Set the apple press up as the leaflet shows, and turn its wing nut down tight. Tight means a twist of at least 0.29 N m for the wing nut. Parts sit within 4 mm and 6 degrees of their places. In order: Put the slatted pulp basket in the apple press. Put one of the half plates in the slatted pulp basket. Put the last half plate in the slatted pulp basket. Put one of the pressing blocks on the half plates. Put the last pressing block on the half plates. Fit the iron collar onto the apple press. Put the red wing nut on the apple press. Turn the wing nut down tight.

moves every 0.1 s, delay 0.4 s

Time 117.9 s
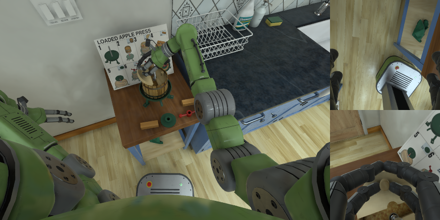C561 R472630380424564498498500600000t518491644i518506644m482513646r482486646e537595306 L379646312503599515587490548126t518574647i518426647m482426647r482574647e435611259 E500561

Rt500519489i500474482m500466479r500534480
Rt500511494i500483490m500475487r500525487
Rt500504498i500492497m500484493r500516494
Rt500497501i500502502m500494498r500506498
Rt500495502i500505503m500497499r500503499
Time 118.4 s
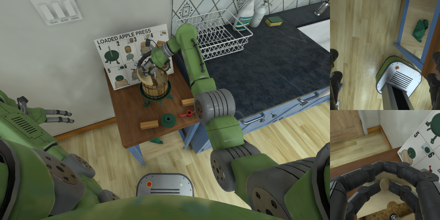C561 R472630380424564498498500600000t518494643i518504643m482511646r482487646e537595306 L379646312503599515587490548126t518574647i518426647m482426647r482574647e435611259 E500561

Rt500496501i500505502
Rt500503499i500496498m500490496r500510496
Rt500515492i500480488m500475487r500525487
Rt500524486i500467477m500463476r500537477
Rt500519489i500474482m500466479r500534480
Rt500512494i500483490m500484491r500516491
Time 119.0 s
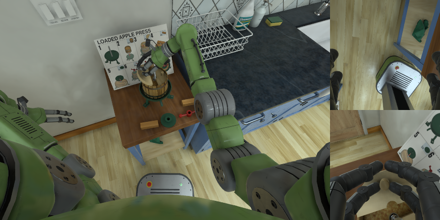C561 R472630380424564498498500600003t518489644i518509645m482513646r482485646e537595306 L379646312503599515587490548126t518574647i518426647m482426647r482574647e435611259 E500561

Rt500504498i500492496m500494497r500506497
Rt500489503i500511504m500507504r500492504
Rt500492503i500508505m500505504r500495504
Rt500493502i500507504
Rt500497501m500499501r500500501
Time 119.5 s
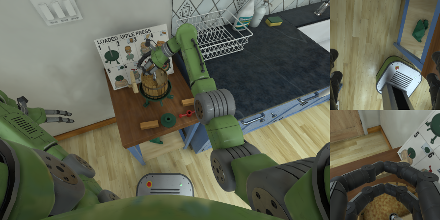C561 R472630380423564498498500600000t518494643i518504643m482504643r482494643e537595306 L379646312503599515587490548126t518574647i518426647m482426647r482574647e435611259 E500561

Rt500499501i500497500m500497500r500503500
Rm500496500r500504500
Rt500496500i500496499r500504500
Rt500497500i500495500m500498500r500504500
Rt500504498i500493497m500493497r500506497
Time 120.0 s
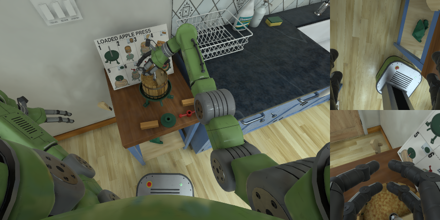C561 R472630380424564498498500600012t518485646i518512647m482509647r482489646e537595306 L379646312503599515587490548126t518574647i518426647m482426647r482574647e435611259 E500561

R504499499501500500500t500517493i500480488m500478487r500521488
R510499500501499500500t500500501i500499500m500498500r500503500
R513498501502498500500t500499502
R514497501502498500500m500500501
R512500501502498500500t500502500m500499499
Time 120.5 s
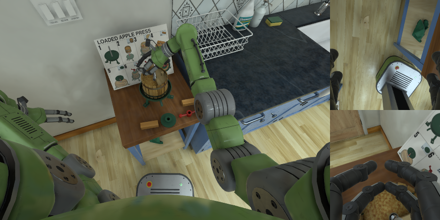C561 R472630380424564498498500600004t518485645i518504646m482505647r482493646e537595305 L379646312503599515587490548126t518574647i518426647m482426647r482574647e435611259 E500561

R508505500t500503500m500498499r500502499
R505509499t500503500i500499500r500502499
R503512499t500503500
R501512499t500504500m500497499r500503499
R500511499t500504500m500498499
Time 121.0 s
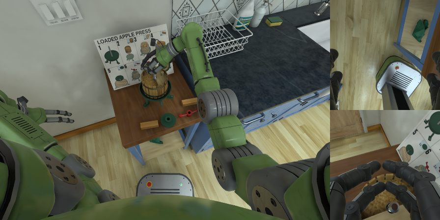C561 R478630381424565498495497600002t518488646i518505646m482507648r482493647e539595306 L379646312503599515587490548126t518574647i518426647m482426647r482574647e434611259 E500561

R499509498500500496500t500504500
R497506498501500492500t500502499i500496498m500494498r500505498
R495504498502500489500t500503498i500493497m500492497r500507497
R494505498501501487500t500503498m500492497
R494505498501501486500r500507497
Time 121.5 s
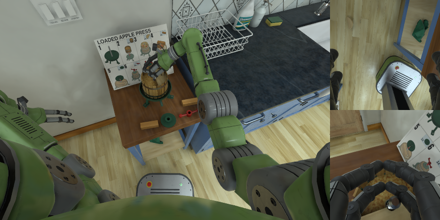C561 R478637381424565498494497600000t518492647i518505647m482507648r482494647e539597306 L379646312503599515587490548126t518574647i518426647m482426647r482574647e435611259 E500561

R495505498501500487500
R495505498501500487500
R495505498501501487500
R495505498501501487500i500495498
R495505498501500488500m500494497r500506497
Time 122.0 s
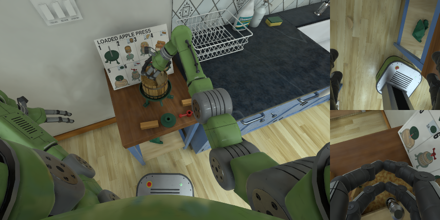C561 R475640381441580499494496600000t518492646i518504646m482506647r482494647e533594307 L379646312503599515587490548126t518574647i518426647m482426647r482574647e435611259 E500561

R496502498501500492500t500503499
hold
R501499499
R502499499500500500500
hold
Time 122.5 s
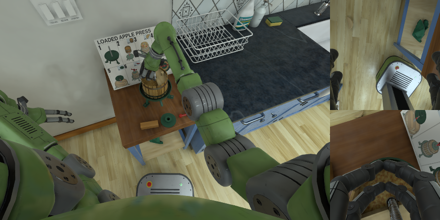C561 R473644381460592501494497600000t518492646i518504647m482506647r482494647e525590308 L379646312503599515587490548126t518574647i518426647m482426647r482574647e435611259 E500561

Rr500505498
Rt500501499i500498498m500497498r500503498
Rt500496500i500505500m500505499r500495499
Rt500490500i500513500m500513500r500488500
Rt500490500i500514500m500514500r500486500
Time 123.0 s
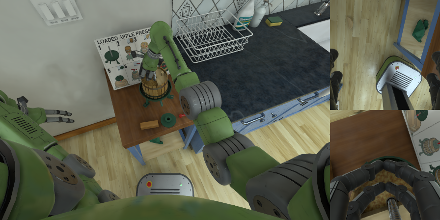C561 R473644380462592501494497600000t518492646i518504646m482506647r482494647e525590308 L379646312503599515587490548126t518574647i518426647m482426647r482574647e435611259 E500561

Rm500510500
Rr500495500
Rm500501500r500499500
hold
hold
Rm500499500r500501500 E503500
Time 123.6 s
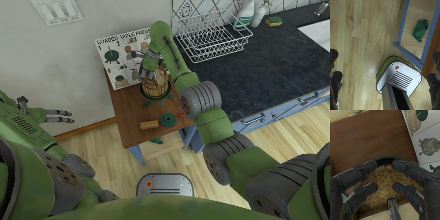C561 R473644380462592501494497600022t518481646i518519646m482520646r482480646e525590308 L379646312503599515587490548126t518574647i518426647m482426647r482574647e435611259 E500561

Rt500501500i500499500 E518497
E546492
E580486
E610480
E632476
E641475
E637476
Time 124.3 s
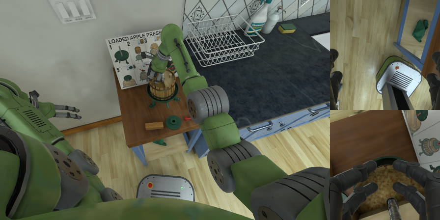C559 R496644382462592507510497599021t518482646i518518646m482519646r482481646e537590302 L393646330506599514594490534126t518574647i518426647m482426647r482574647e439611268 E510559

E620479
E592484
E556490
hold
hold
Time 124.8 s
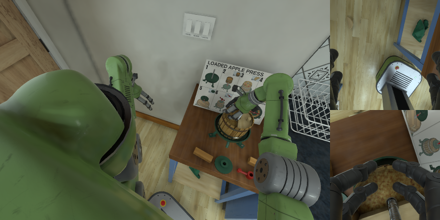C552 R595646346476592530573497568021t518482646i518518646m482519646r482481646e573592259 L483649374513599507593490464126t518574647i518426647m482426647r482574647e477614298 E551552

hold
hold
hold
hold
R500487497 L502499498500501500500
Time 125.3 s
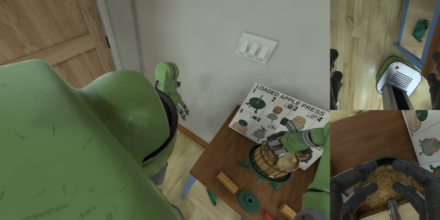C550 R615647325482592534585497553021t518482646i518518646m482519646r482481646e577593244 L511649374514599504584490446126t518574647i518426647m482426647r482574647e490614300 E562550

R499475496 L506499497500502500500
R496468494502496499500 L512499495500504500500
R491468491505491498500 L517499493500505500500
R486477484509485496500 L522499491501507500500
R483490475512480494500t500496500i500504500m500503500r500497500e486524474 L526499489501509499500e503500499
R484507465514477492500e493519484 L529499486500510499500e507501499
R486520459515477491500 L531498485500510500500
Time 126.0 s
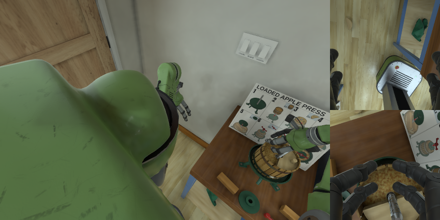C550 R614637323482592536583494556021t518482646i518518646m482519646r482481646e575589241 L515649373514599503581490443126t518574647i518426647m482426647r482574647e491614300 E562550

R486527456516478489500 L532498484500510500500
R486528456516478488500 L530500482500510499500
R487527457516478487500 L527499483500510499500
R487527458516479487500 L524499484500509500500
R487527458516481486500 L521499485500507499500
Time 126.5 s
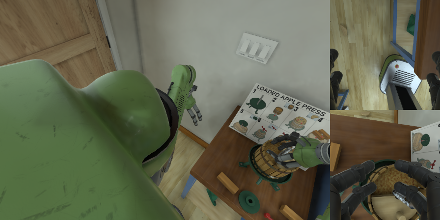C550 R607638307480584550554467578028t518478646i518522646m482522646r482478646e564605221 L531649367514599501570490430126t518574647i518426647m482426647r482574647e495614299 E562550

R487527459515482485500 L517499487500506499500
R488525463514484485500 L511499491500504499500
R490520469512487487500 L506499494500503500500
R492515476509490490500
R494511483506493493500
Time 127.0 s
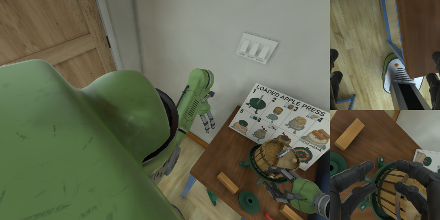C550 R600652285479572566511435575028t518478646i518522646m482522646r482478646e548621202 L544649359515599498558490419126t518574647i518426647m482426647r482574647e498614298 E562550

R497506492
R499502498500499499500
hold
R499499499500500500500
hold
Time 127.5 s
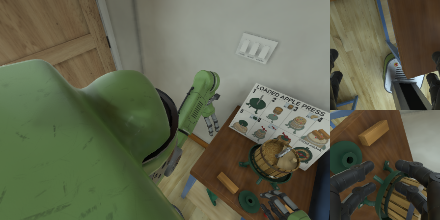C550 R596661273479564574483423562028t518478646i518522646m482522646r482478646e539626196 L547649357514599498555490417126t518574647i518426647m482426647r482574647e499614298 E562550

hold
L499499498
hold
hold
L499499499
hold
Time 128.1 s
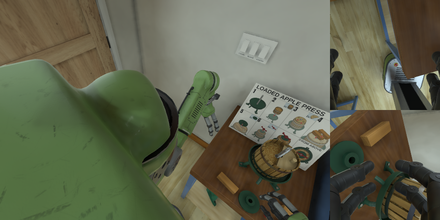C550 R596661272479564574482423562028t518478646i518522646m482522646r482478646e539626195 L547649357515599498555490417126t518574647i518426647m482426647r482574647e499614298 E562550

hold
B500502502
B501507508
B503515518
B504524527
B505532535
B506539544
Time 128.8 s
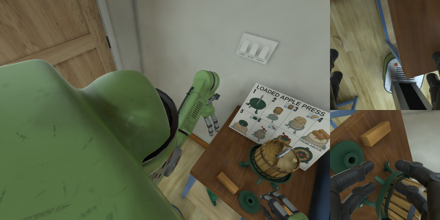C550 R596661273479564574482423562028t518478646i518522646m482522646r482478646e538626197 L547649357514599498555490417126t518574647i518426647m482426647r482574647e498614299 E562550

B507545551
B507550557
B507555562
B507558567
B507561570
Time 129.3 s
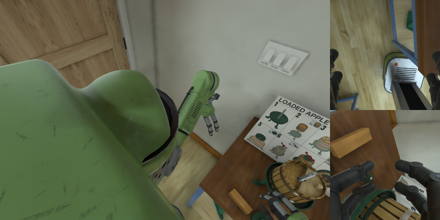C550 R596661273479564574482423562028t518478646i518522646m482522646r482478646e538626200 L547649357514599498555490417126t518574647i518426647m482426647r482574647e496614301 E562550

B507563572
B508564572
B508563571
B508561569
B507558566
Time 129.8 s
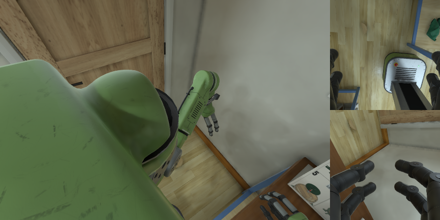C550 R595661272479564574482423562028t518478646i518522646m482522646r482478646e538626200 L547649357514599498555490417126t518574647i518426647m482426647r482574647e494614301 E562550

B507555562
B507549557
B506543550
B505537542
B505531535
